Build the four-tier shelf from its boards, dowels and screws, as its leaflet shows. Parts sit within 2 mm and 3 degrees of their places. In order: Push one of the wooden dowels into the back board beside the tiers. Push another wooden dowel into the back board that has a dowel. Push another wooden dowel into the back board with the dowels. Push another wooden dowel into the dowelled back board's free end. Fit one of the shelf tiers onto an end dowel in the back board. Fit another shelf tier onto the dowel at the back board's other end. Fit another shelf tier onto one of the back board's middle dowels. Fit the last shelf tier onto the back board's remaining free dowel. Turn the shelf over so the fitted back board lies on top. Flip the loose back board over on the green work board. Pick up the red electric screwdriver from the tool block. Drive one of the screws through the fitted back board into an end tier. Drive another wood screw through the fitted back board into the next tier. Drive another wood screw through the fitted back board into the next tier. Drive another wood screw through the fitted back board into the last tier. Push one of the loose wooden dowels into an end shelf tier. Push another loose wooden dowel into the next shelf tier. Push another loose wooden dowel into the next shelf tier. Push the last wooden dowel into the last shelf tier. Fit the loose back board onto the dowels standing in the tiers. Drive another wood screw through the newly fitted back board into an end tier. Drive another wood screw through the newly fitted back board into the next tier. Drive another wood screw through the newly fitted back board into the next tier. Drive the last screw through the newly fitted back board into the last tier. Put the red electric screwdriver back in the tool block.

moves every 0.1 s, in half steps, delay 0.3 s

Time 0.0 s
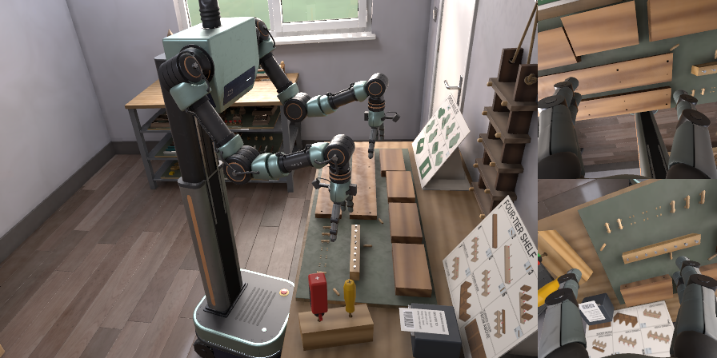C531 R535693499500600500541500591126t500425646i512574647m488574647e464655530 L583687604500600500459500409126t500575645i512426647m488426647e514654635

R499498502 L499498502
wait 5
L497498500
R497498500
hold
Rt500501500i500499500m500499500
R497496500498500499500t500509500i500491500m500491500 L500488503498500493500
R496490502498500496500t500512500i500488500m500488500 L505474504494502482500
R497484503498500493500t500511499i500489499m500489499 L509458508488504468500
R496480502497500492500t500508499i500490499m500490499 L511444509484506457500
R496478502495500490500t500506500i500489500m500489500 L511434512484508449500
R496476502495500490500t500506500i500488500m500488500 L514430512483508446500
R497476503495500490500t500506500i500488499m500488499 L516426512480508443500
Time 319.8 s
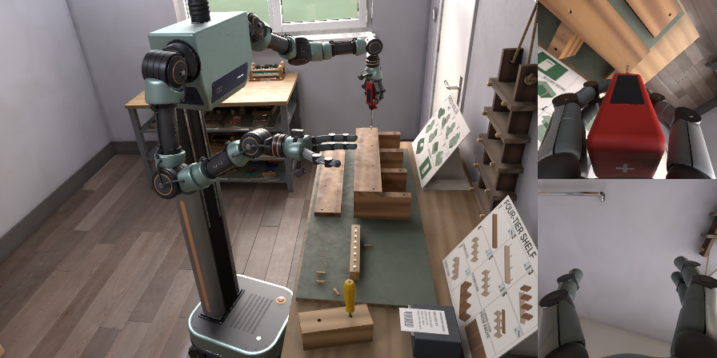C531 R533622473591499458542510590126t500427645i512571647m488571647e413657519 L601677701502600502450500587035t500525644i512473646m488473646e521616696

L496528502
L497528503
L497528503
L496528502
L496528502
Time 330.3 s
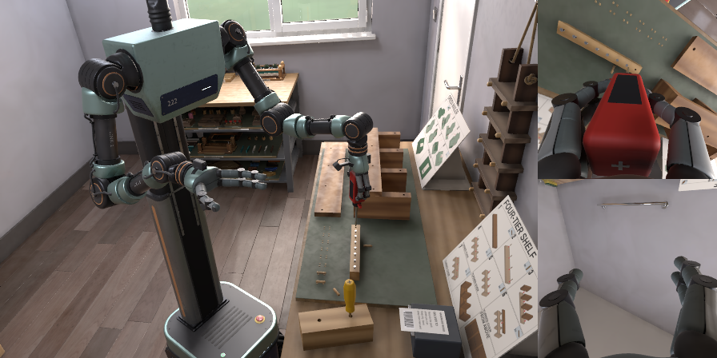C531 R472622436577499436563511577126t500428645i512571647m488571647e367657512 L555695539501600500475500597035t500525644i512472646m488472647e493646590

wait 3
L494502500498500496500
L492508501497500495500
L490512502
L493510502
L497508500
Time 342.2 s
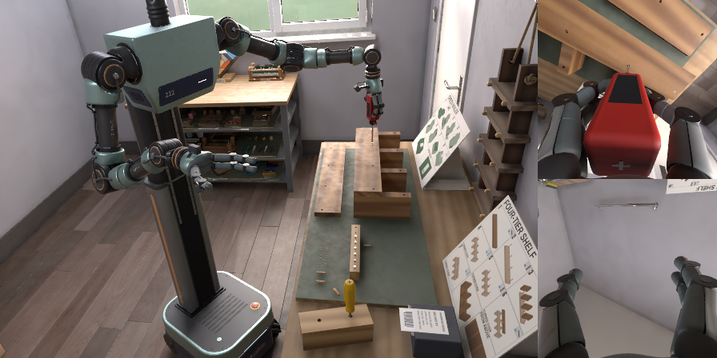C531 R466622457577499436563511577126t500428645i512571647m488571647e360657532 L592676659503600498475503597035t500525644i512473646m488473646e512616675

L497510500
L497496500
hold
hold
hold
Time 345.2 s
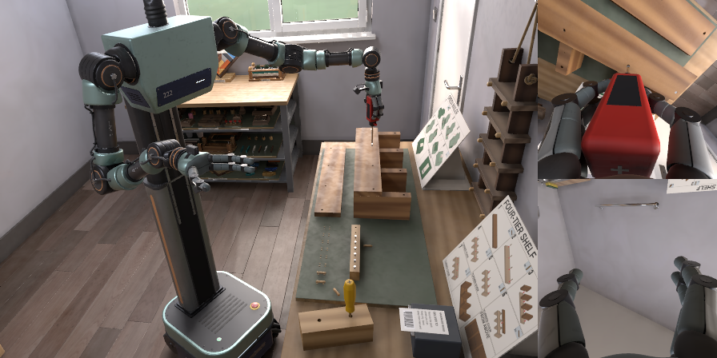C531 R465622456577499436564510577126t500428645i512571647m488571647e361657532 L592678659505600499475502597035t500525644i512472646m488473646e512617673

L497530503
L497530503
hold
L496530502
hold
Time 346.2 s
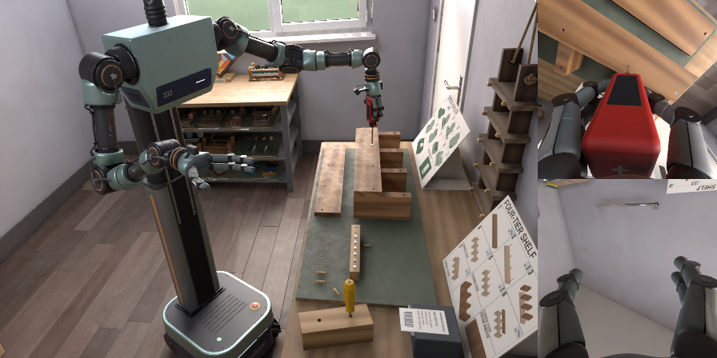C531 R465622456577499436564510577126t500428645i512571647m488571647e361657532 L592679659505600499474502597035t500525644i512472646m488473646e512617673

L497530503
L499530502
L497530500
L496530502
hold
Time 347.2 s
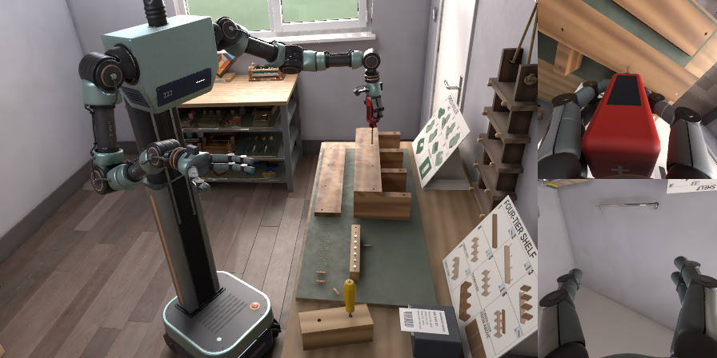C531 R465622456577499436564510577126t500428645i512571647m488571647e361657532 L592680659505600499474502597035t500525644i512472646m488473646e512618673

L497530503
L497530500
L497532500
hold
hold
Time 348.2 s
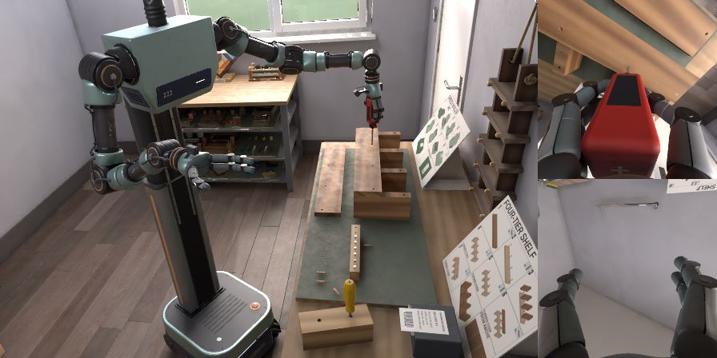C531 R465622456577499436564510577126t500428645i512571647m488571647e361657532 L592681659505600499474502596035t500525644i512472646m488473646e512618672

L496532502
hold
hold
hold
hold
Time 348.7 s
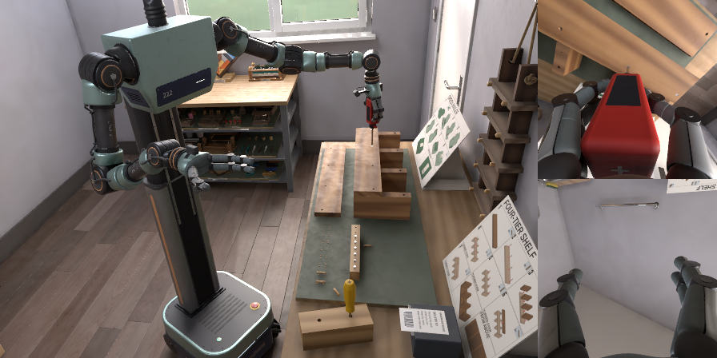C531 R465622456577499436564510577126t500428645i512571647m488571647e361657532 L592681659505600499473502596035t500525644i512472646m488473646e512618672

hold
L496534502
hold
hold
hold
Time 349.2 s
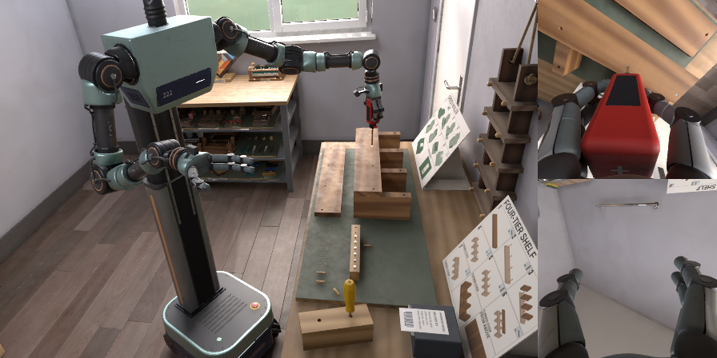C531 R465622456577499436564510577126t500428645i512571647m488571647e361657532 L592681659505600499473502596035t500525644i512472646m488473646e512618672

L499530502
L499514502
L499494502
L499480502
L499470502
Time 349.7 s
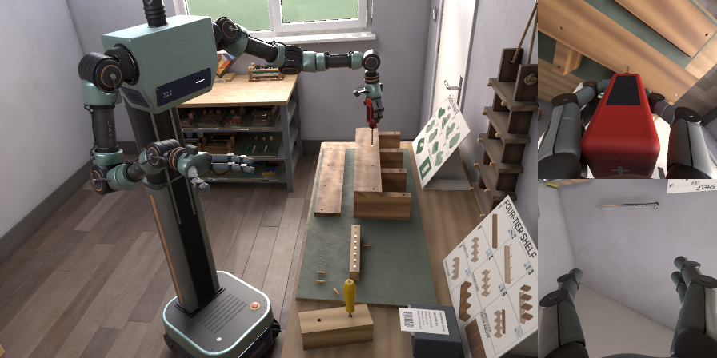C531 R465622456577499436564510577126t500428645i512571647m488571647e361657532 L592681659504600499473502596035t500525644i512472646m488473646e512618672

L494470500
hold
hold
hold
hold
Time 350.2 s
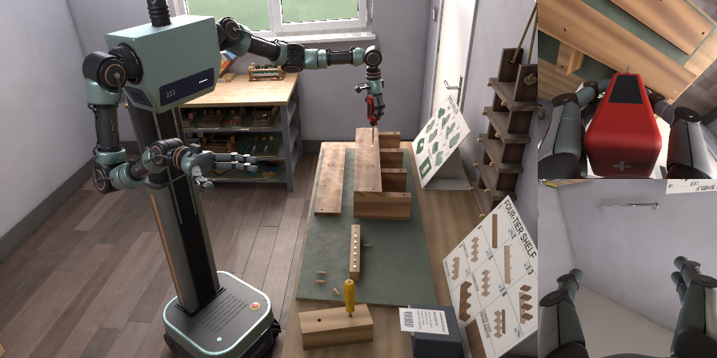C531 R466622457577499436563511577126t500428645i512571647m488571647e360657532 L592677659503600499475502597035t500525644i512473646m488473646e512616675

hold
hold
L497496500
L497496500
hold
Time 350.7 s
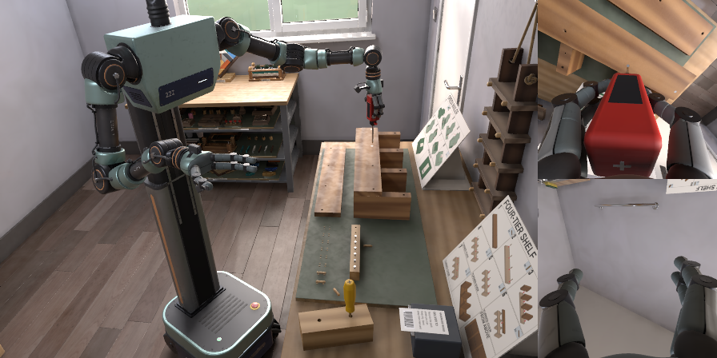C531 R466622457577499436563511577126t500428645i512571647m488571647e360657532 L593677659503600499475502597035t500525644i512473646m488473646e512616674

hold
hold
L496496499 B503495500
B511484500
B520469500
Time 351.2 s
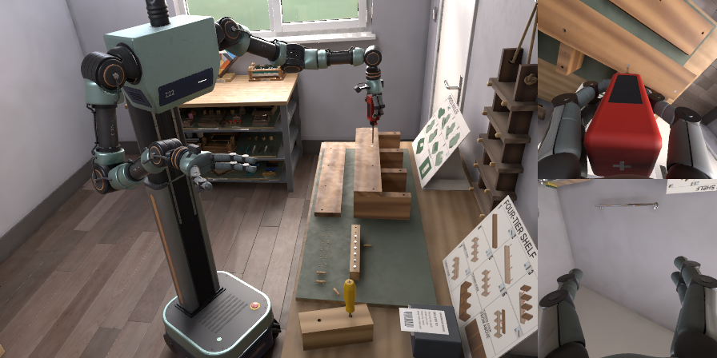C531 R466622457577499436563511577126t500428645i512571647m488571647e360657532 L593677659503600499475502597035t500525644i512473646m488473646e512616674

B526459499
B528455499
B527458499
B521466499
B512480499
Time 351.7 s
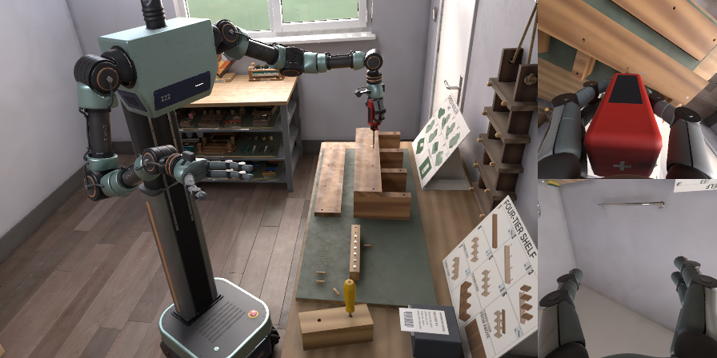C531 R463622438577499436564510576126t500428645i512571647m488571647e357657513 L590677640503600499475502597035t500525644i512473646m488473646e509616656

hold
hold
hold
hold
hold
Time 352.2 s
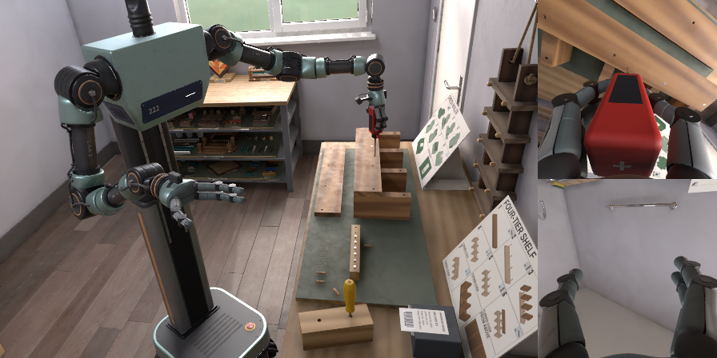C531 R461622427577499436564511576126t500428645i512571647m488571647e355657504 L588677629503600499475502597035t500525644i512473646m488473646e508616645

hold
hold
hold
hold
hold
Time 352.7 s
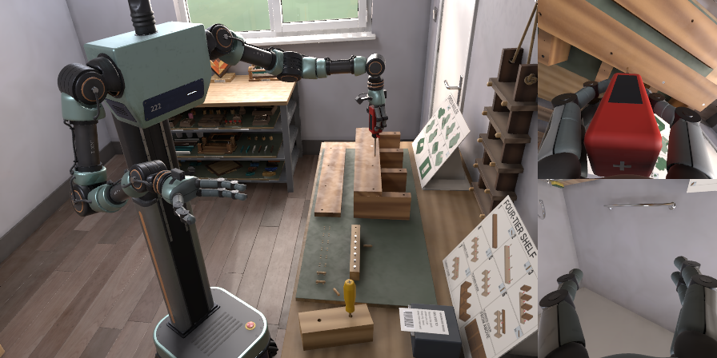C531 R461622426577499436564510576126t500428645i512571647m488571647e355657503 L589677628503600499476502597035t500525644i512473646m488473646e508616644

L490482478497500500500
L482468447496500502500
L472458420495502503500
L462458401492504503500
L454466388492504503500
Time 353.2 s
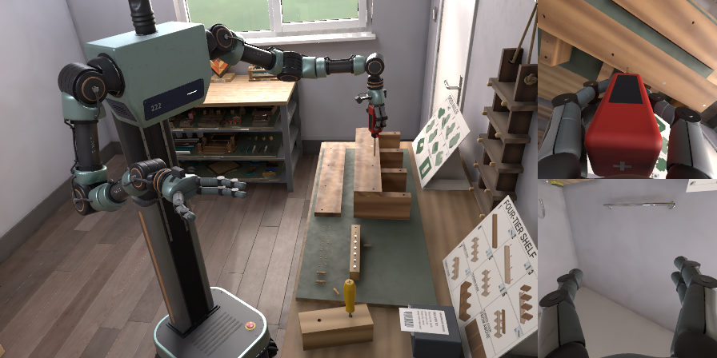C531 R461622428577499436564511576126t500428645i512571647m488571647e356657504 L587675625503600497475504597035t500525644i512473646m488473646e508616645

L451478386490502502500
L450488380490500502500
L452496379492500501500
L450504375492500501500
L453510377
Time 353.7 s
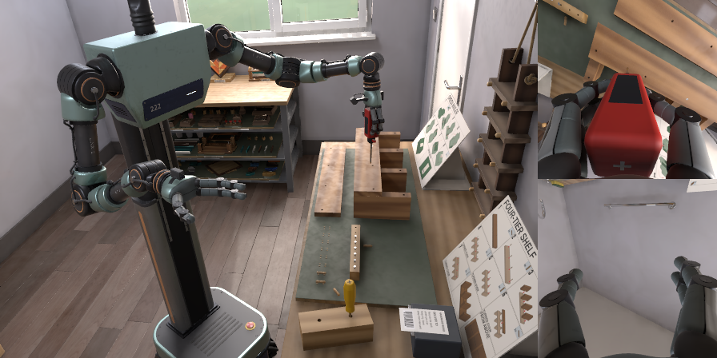C531 R461622428577499436564511576126t500428645i512571647m488571647e356657504 L577669597500600490477510597035t500525644i512473646m488473646e507623639

L451520376502500501500
L453528380507500501500
L455536381508498499500
L455538384510498498500
L455540381510498498500
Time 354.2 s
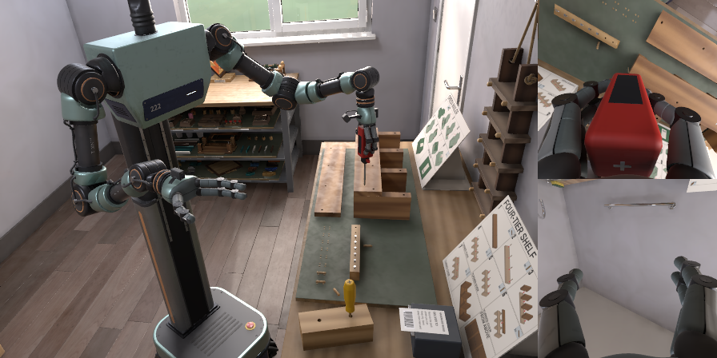C531 R461622428577499436564511576126t500428645i512571647m488571647e356657504 L565674565500599489477511597035t500525644i512473646m488473646e502637615

L455544387508498497500
L462548409507498495500
L471552435504500495500
L486546470503500497500
L494542492
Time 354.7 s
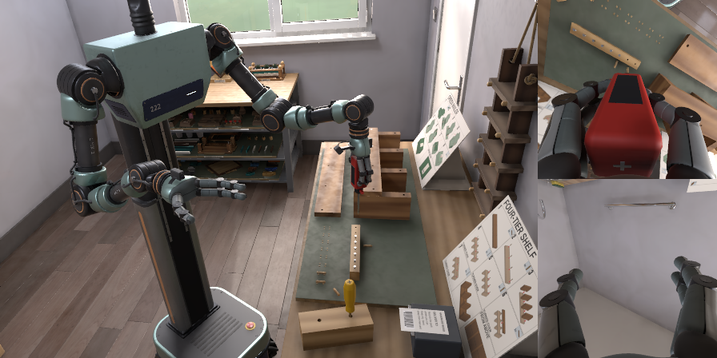C531 R461622427577499436564510576126t500428645i512571647m488571647e356657504 L554686536502600497475503597035t500525644i512473646m488473646e491643586

L500522503
L499506504
hold
hold
hold
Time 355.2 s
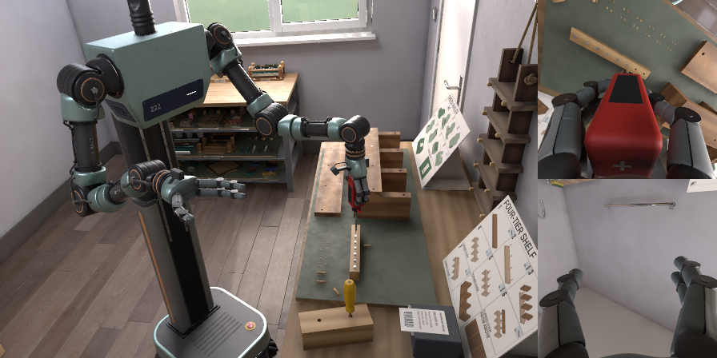C531 R461622428577499436564511576126t500428645i512571647m488571647e355657504 L553695532503600498475502597035t500525644i512473646m488473646e489643583

hold
hold
L497494503
hold
hold
hold
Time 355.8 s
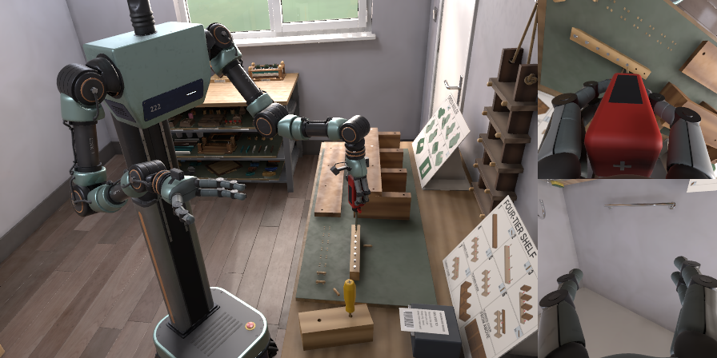C531 R461622427577499436564511576126t500428645i512571647m488571647e355657504 L553695532503600498475502597035t500525644i512473646m488473646e489643583

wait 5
L495502496
L494510492502500501500
L495512493
L497510497
L497508500
L497506503
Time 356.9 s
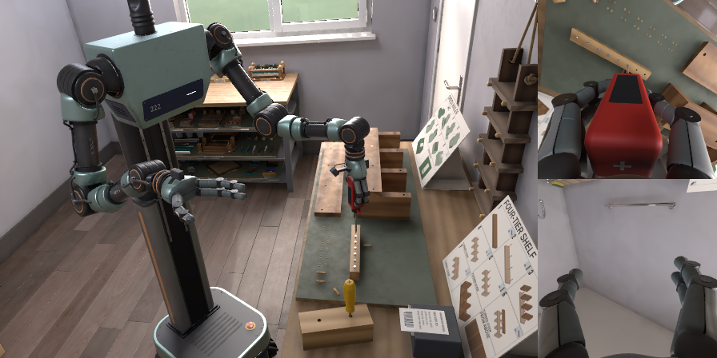C531 R461622427577499436564511576126t500428645i512571647m488571647e356657504 L552696531502600499475502597035t500525644i512473646m488473646e488643581

L497504503
L499504502
L497504500
L499502502
hold
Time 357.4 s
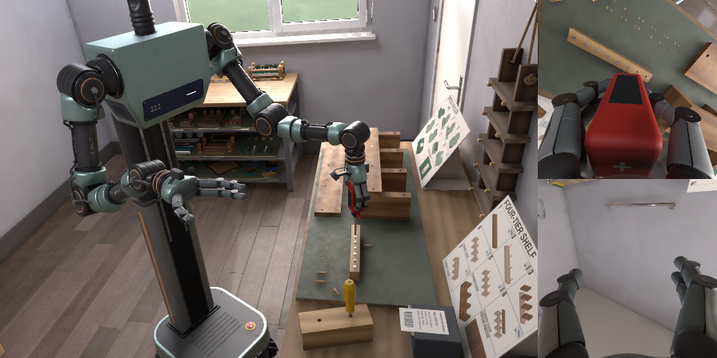C531 R461622427577499436564511576126t500428645i512571647m488571647e356657504 L552699531502600499475501597035t500525644i512473646m488473646e488643581

hold
hold
hold
L497496503
L496486502
